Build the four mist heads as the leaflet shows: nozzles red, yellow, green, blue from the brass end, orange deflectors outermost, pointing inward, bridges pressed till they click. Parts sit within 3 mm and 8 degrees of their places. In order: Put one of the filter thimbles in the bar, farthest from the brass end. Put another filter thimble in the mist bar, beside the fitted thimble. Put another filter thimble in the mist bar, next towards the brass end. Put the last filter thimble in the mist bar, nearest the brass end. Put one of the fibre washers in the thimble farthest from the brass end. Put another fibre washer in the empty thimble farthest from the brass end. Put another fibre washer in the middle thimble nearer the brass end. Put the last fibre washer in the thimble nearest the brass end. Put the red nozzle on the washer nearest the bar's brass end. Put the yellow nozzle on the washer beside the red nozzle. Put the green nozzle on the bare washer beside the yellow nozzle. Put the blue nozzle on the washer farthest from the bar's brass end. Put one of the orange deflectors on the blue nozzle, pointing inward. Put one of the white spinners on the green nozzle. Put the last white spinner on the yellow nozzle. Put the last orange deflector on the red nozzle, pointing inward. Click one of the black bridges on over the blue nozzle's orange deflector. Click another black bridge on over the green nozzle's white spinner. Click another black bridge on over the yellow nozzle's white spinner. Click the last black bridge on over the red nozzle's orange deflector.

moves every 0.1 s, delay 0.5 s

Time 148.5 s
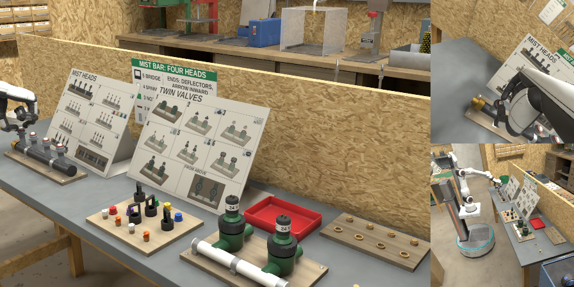C520 R337618613503600504566495575007t524546654i525585656m509562597r486558586l470557578e299519488

Rm500500503r500500503
Rm499500503r500500502
Rr500499502
hold
R500493499m500500501
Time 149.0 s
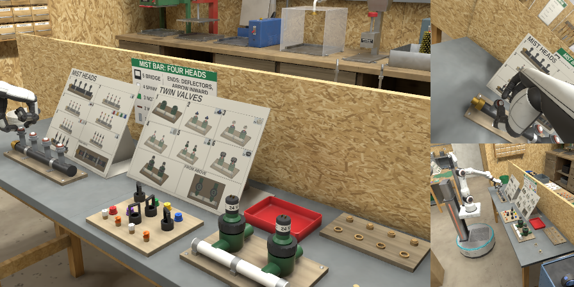C520 R337618613503600504566495575010t524545654i525588657m509562602r486558591l470555583e299519488

R501486499
R502477498
R504475495
R505480493
R506487493
R505495495
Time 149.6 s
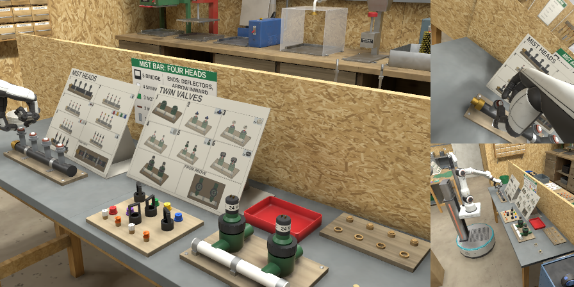C520 R337616613503600504566495575009t524545654i525589657m509561605r486557594l470555584e299519486

hold
R500499499
hold
Rt500500501
Rt501496506i500505506m500500506
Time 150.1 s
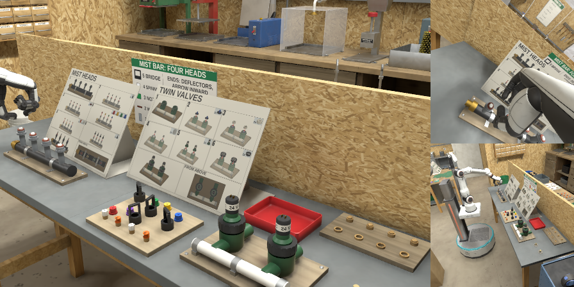C520 R339607611503600504566495575009t524545654i525589657m509561605r486557594l470555584e298519482

Rt500481518i498524519m499506529
Rt500461522i501544522m497535560
Rt500453515i508547513m498567564
Rt499461504i509530502m500579541
Rt497478499i508512499m503555513
Ri503508498m503527500
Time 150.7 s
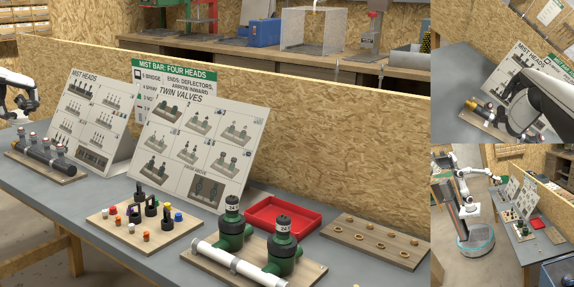C520 R339607611503600504566495575013t524542658i525592660m509561609r486557594l470555584e298519482

Rt498495499
hold
hold
hold
hold
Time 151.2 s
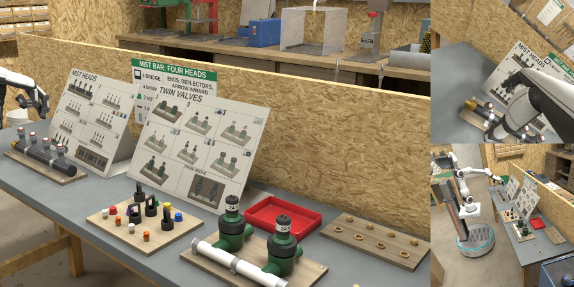C520 R339607611503600504566495575136t522488676i533645678m508644678r486557594l470555584e298519482

R508496492t500507501i501499500m500497500
R516493483t500513501i501493500m500492500
R524493474500502500500t500516501i500490500m500488500
R529496468500505500500t500513500i500493499m500487500
R531498466500508500500t500513500i500492499m500488500
R533499465499510500500t500514500i500490499m500488500
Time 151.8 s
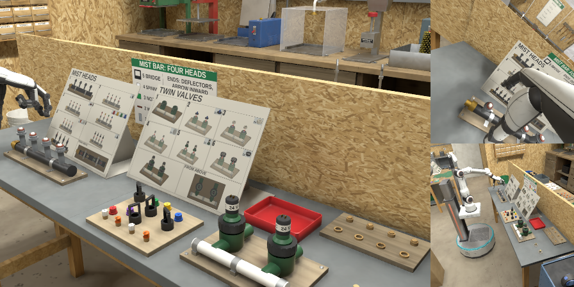C520 R340607611503600504566495575137t521484675i533646678m509649678r486557594l470555584e297519481

R533500465499512500500t500516500i500489500m500488500
R532500465499513500500t500513500i500488500m500488500
R532501465499512499500t500511500i500487500m500488500
R533501466499512499500t500509500i500488500m500488500
R533502465498513499500t500508500i500488500m500488500
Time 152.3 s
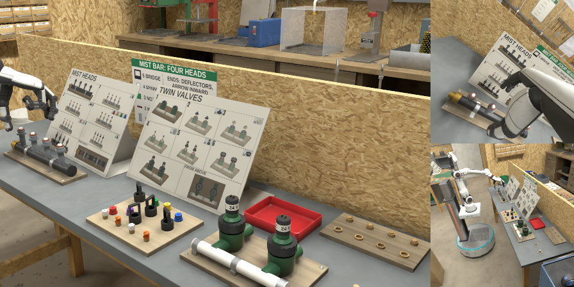C520 R354605595503600505572495569105t521506676i534632678m509632678r486557594l470555584e292520472

R533501466498513499500t500508500i500488500m500488500
R532502466499512499500t500508500i500488500m500488500
R533503465499513499500t500508500i500488500m500488500
R533503465499513499500t500509500i500488500m500488500
R533504465499513499500t500509500i500488500m500488500
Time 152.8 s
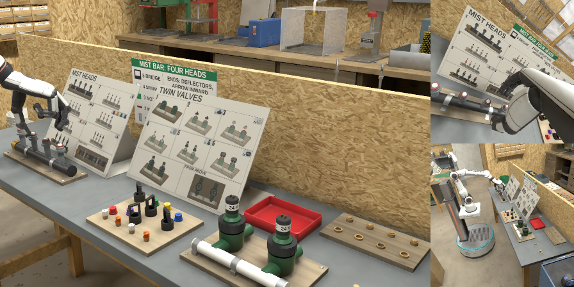C520 R371605576502600504586496551067t521525676i534613678m509613678r486557594l470555584e286522469

R533505465498513499500t500510500i500495500m500495500
R532504466498512500500t500504500i500495500m500495500
R533504466499512499500t500503500
R533505465499513499500t500499500i500499500m500499500
R533506465499513499500t500503499i500498499m500498499r500501497l500501498
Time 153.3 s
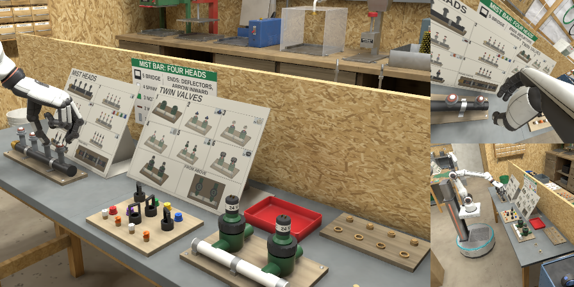C520 R388607557503600503595496529035t521537677i534593678m509594678r486557594l470555584e283522472

R533506465498513499500t500501500i500499500m500499500r500501500l500501500
R532506466498513499500t500503500i500498500m500498500r500500499l500500499
R532507467499512499500t500502500m500499500r500500497l500500498
R532509466499511499500t500501500i500501500m500501500r500500501l500500501
R532510466499509499500i500501500m500501500r500500502
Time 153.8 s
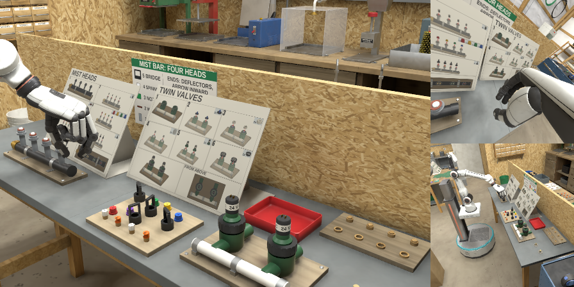C520 R406609538502600502600497507023t521544677i534587678m509588678r486557594l470555584e286520479

R528511470498506499500
R524512475
R517512482499502498500
R511510489
R505508494
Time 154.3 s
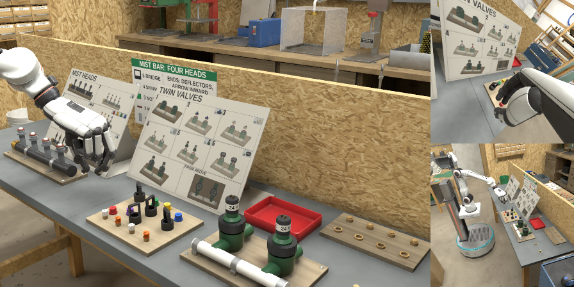C520 R423614520502600501599498485019t522547676i534586678m509586678r486557592l469556583e296519486

R502505498
R500503500
hold
hold
hold
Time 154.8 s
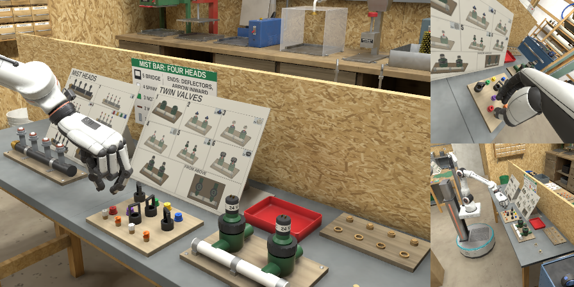C520 R432620509503600501598498481019t522546676i534587678m509587678r486557594l469556585e304519488

hold
hold
hold
R499500500
hold
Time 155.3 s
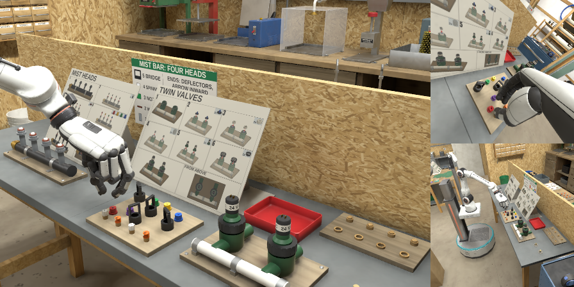C520 R433621509503600500598497480019t522546676i534587678m509587678r486557594l469556585e304519488

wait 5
R499511502
R499522504
R499527503
R500523501
R500516500
R499509500
R499503499
hold
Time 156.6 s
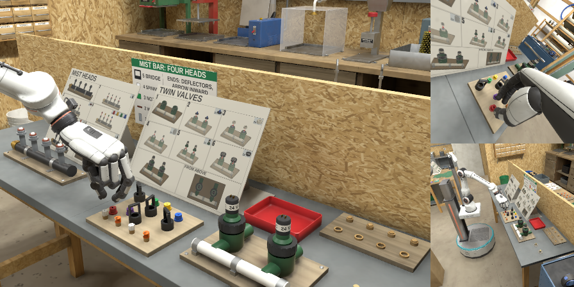C520 R432628510503600500598497481019t522546676i534587678m509587678r486557594l469556585e308519489

hold
Rt500502500i500498500m500498500
Rt500504500i500495500m500495500
hold
Rt500504500i500495500m500495500
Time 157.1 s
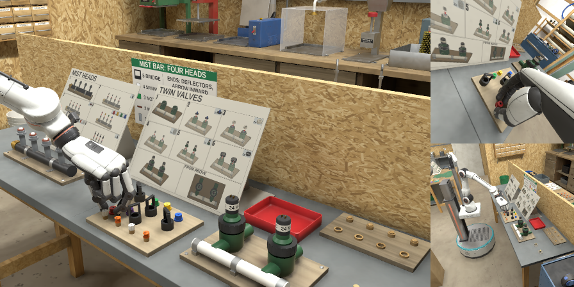C520 R432634510503600500598497481019t522546676i534587678m509587678r486557594l469556585e310520489

Rt500504500i500495500m500495500
Rt500499500i500495500m500495500
Rt500502499i500499499m500499499
Rt500506498i499499499m500499499r500500497l501500497
Rr500500496l501501496
Ri499498499m500498499r500500496
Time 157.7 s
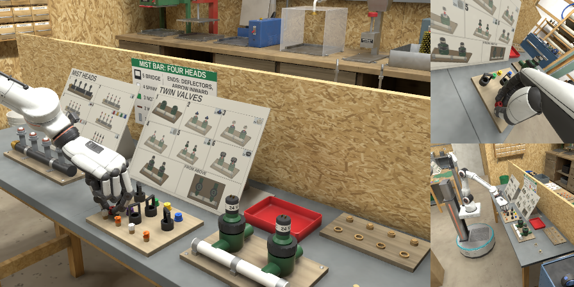C520 R432634510503600500598497481010t522550677i534581678m509581678r486557594l469556585e310520489

Rt501505499r500500496l501501496
R500500500r500500496
Rr500501496l500501497
R499499500
R499495500r500501497l500500498
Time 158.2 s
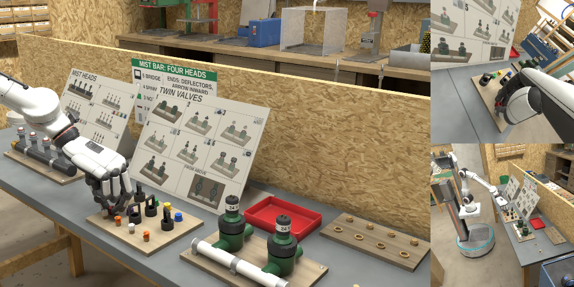C520 R432634510503600500598497480009t521551676i534580678m509581678r486557591l470556581e310520489

R499489500
R497479502
R491471505
R479470514500498500500
R466477523500495501500
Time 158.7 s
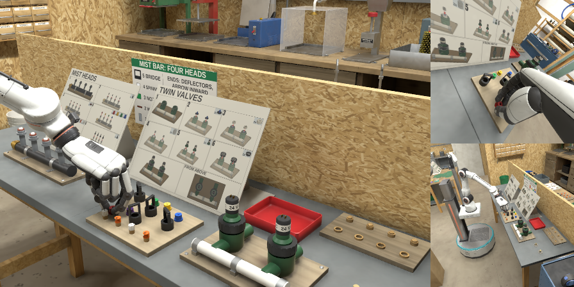C520 R432634510503600500598497480008t521551676i533580678m509581678r486558586l469558577e309520489

R459482528500492501500
R458485530500489500500
R459488532500487500500
R460490532500487501500
R459491534500487502500
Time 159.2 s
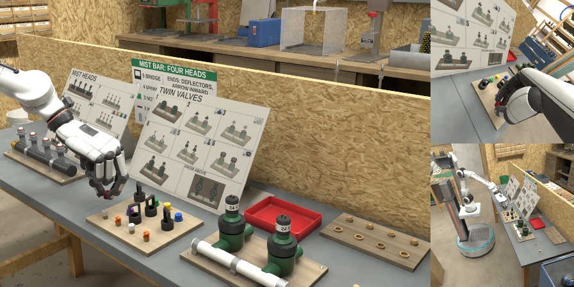C520 R426622515504600500598496482008t521551676i534580678m509581678r486558584l469557576e297519486

R459492535501486502500
R460493536501486502500
R461493536501486501500
R461494537501486501500
R462495537501486502500
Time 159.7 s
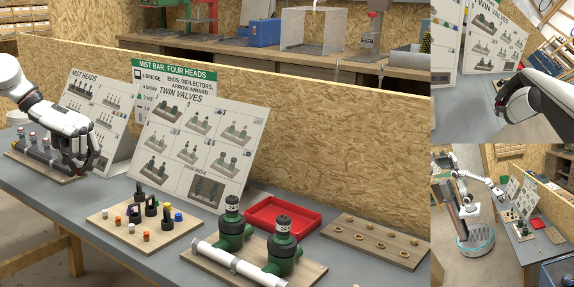C520 R405614532506600499600494503008t521551676i534580678m509581678r486558584l469557576e281521476

R463495537501486502500
R463495538501487501500
R464496539500487501500
R465496539500486502500
R465497539501486502500t502505499i500498500m499496499r499501500
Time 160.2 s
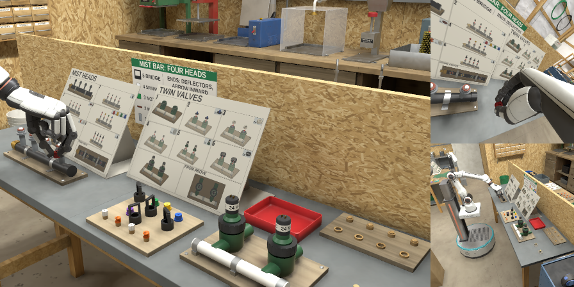C520 R384610552507600501596493528008t521551676i534580678m509581678r486558584l469557576e278524465

R465497541501486501500
R466498541501486501500
R467497542501486501500
R468498542501487501500
R468500543501488501500
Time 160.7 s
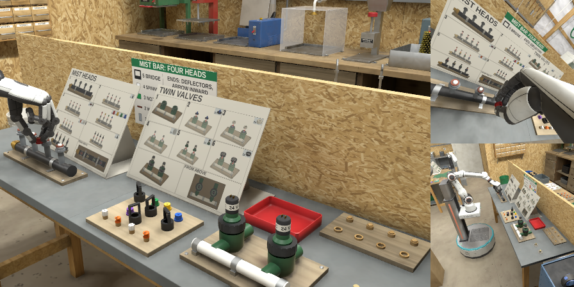C520 R364607573507600501586494551008t521551676i534580678m509581678r486558584l469557576e286523463

R471501541501491501500
R474501538502494501500
R480502530
R486503521
R492504513
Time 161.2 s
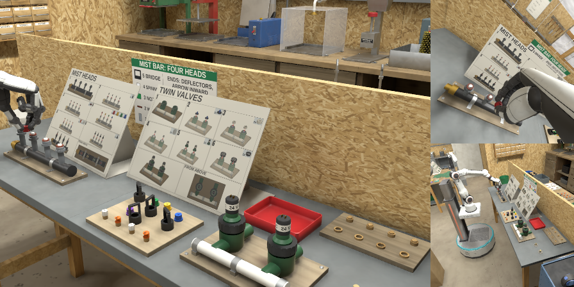C520 R347606596507600502571494570008t522552676i534581678m508579678r486559584l469557576e295520472

R496504506
Rt500504499i499496499m500498499
hold
R501499499
hold
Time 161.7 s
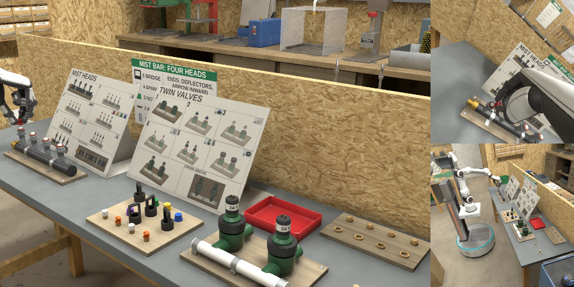C520 R336607612506600503566494575008t522552676i534581678m508579678r486559584l469557576e298519484

hold
hold
hold
hold
R501499498
